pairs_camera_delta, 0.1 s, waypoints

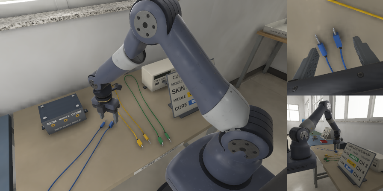R -162 107 774, 2 75 66, 92 24 -30, 66. Base. Camera 645, -1 -75 -66

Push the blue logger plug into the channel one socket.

position x=+5 y=+18 z=+9 rotation rx=+0.0 ry=+0.4 rz=+0.4 grip=-41 | base forward=+0 left=+0 turn_left=+0.0
